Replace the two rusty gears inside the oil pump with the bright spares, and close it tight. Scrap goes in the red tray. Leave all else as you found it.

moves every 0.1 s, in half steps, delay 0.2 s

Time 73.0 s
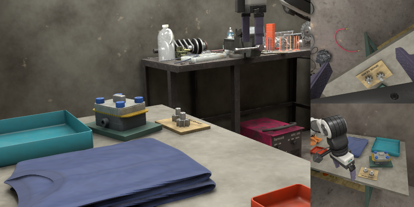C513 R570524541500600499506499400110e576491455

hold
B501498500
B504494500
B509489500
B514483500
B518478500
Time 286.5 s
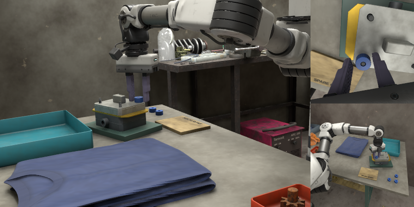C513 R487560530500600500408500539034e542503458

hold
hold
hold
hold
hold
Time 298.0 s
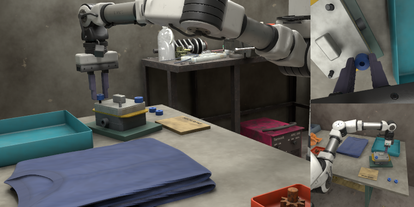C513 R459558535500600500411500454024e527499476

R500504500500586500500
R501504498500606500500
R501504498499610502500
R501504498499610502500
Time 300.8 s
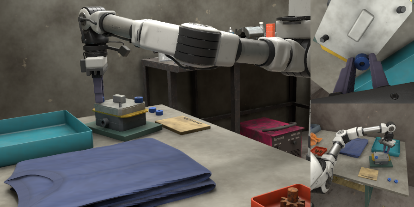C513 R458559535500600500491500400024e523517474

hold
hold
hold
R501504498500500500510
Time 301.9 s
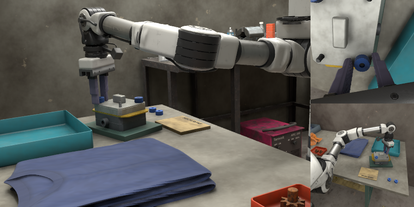C513 R459560535500600500454500411033e523519474

R500500500500400500500
R500500500501390498500
R500500500501388498500
R500500500501388498500
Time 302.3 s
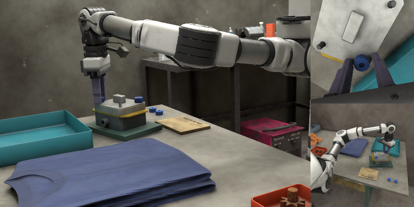C513 R459560535500600500495500400033e523517474

R500500500500388500500
R500500500500388500500
R500500500500388500500
R500498500501388498500
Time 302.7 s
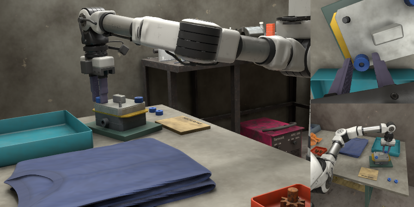C513 R459560535500600500571500429033e524514474

R500498500503388499500
R500500500502388501500
R500500500500388500500
R500500500500388500500
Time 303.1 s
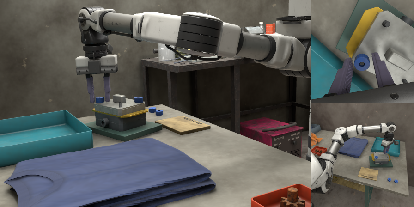C513 R458560535500600500600500505033e525511474

R500500500500388500500
R500500500501388498500e503488502
R500500500503388499500
R500500500500388500500
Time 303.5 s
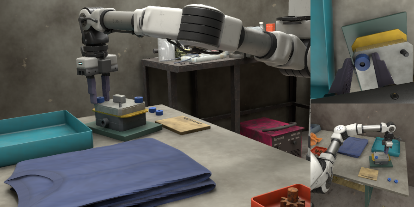C513 R459560535500600500564500577033e526507474

R500498500500388500500
R499498502500388500500
R500500500501388498500e502492501
R500500500500388500500e499506497
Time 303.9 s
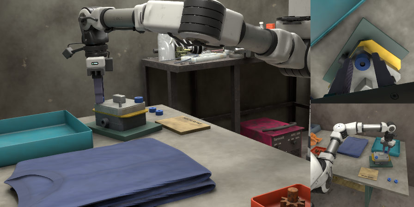C513 R458560535500600500486500599033e526504475

R500500500500412500500
R500500500500456500500
hold
hold
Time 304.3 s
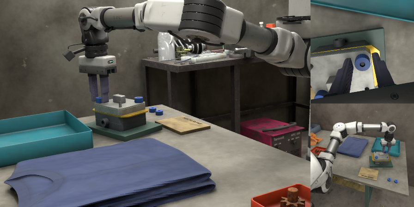C513 R458560535500600500421500561033e527503475

R500502500500500500466
hold
hold
hold
hold
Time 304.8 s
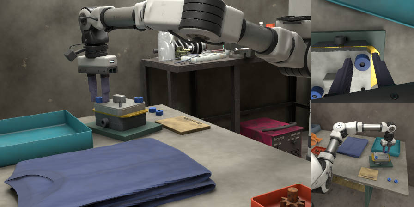C513 R459560535500600500418500557033e527502475

hold
hold
hold
R501500498500526500500
R501500498500570500500
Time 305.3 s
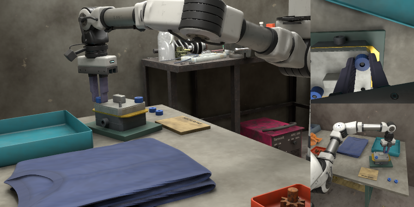C513 R458560535500600500418500557023e527502475

R501500498500600500500
R500500500500610500500
R501500498499612502500
R501500498499612502500
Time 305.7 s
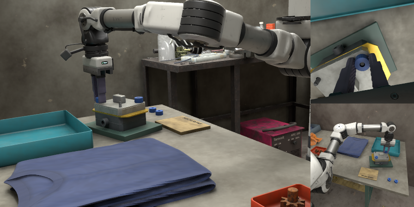C513 R458560535500600500459500591023e526505475

R501500498500612500500
R501500498500612500500
R501500498499612502500
R501500498499612502500
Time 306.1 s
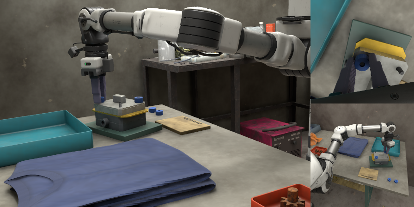C513 R458560535500600500540500592023e525509474

R501500498497612501500
R501500498497612501500
R501500498499612502500
R501500498499614502500
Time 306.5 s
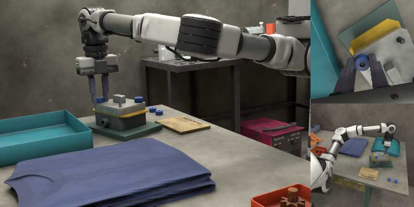C513 R458560535500600500595500532023e524512474

R501500498499614502500
R501500498499612502500
R501500498499612502500
R501500498499612502500
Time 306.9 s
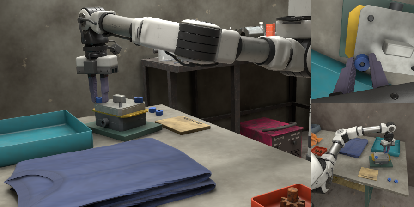C513 R459560535501600501587500451023e524515474

R501500498499612502500
R501500498499612502500
R501500498499588502511
R501500498499544502500
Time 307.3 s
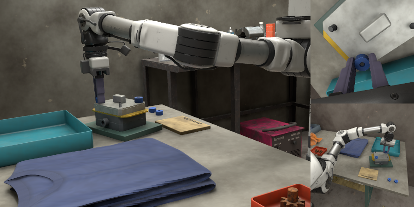C513 R459560535501600500523500403023e523517474

hold
hold
hold
hold
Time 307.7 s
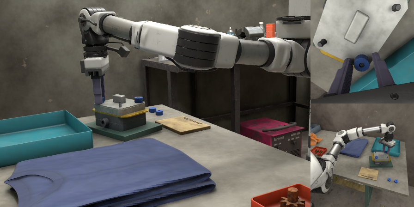C513 R459560535500600500493500400034e523518474

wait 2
R500498500500454500500e504476500
R500500500501408498500
R500498500503388499500
R499500502502388501500
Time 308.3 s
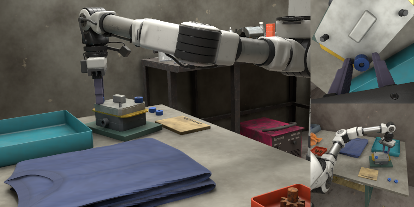C513 R459560535500600500516500401034e523516474

R499500502500388500500
R500500500501388498500
R500500500501388498500
R500500500500388500500
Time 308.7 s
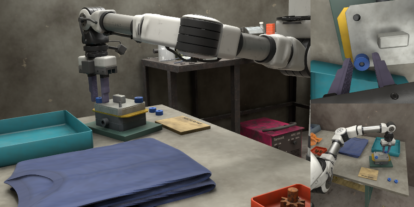C513 R459560535500600500584500445034e524513474

R500500500500388500500
R500500500502388501500
R500500500502388501500
R500500500501388498500e503488502
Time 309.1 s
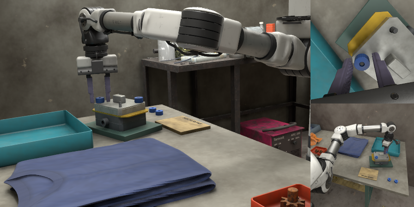C513 R459560535500600500597500525034e525509474

R500500500501388498500
R500500500500388500500
R500498500500388500500
R500500500500388500500
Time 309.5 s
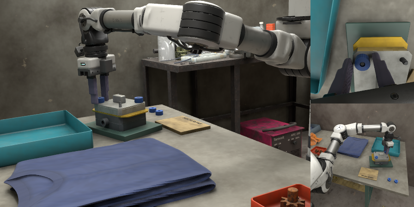C513 R458560535500600500546500589034e526506475

R500500500500388500500e505484503
R500500500502388501500e503494499
R500500500503388499500e498512496
R500500500501388498500e497510498
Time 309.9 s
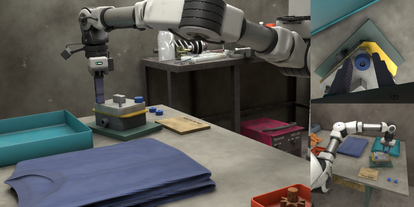C513 R459560535500600500466500594034e527502476

R500502500500388500500
R500500500500396500500e497504501
R500500500500434500500
R500500500500474500500
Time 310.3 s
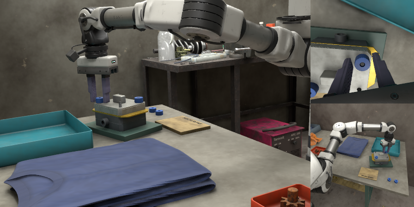C513 R459560535500600500408500538034e527502475

hold
R500500500500500500466
hold
R500500500
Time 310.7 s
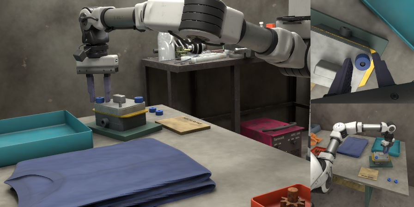C513 R459560535500600500402500519034e527503475

hold
hold
hold
R500500500501508498500
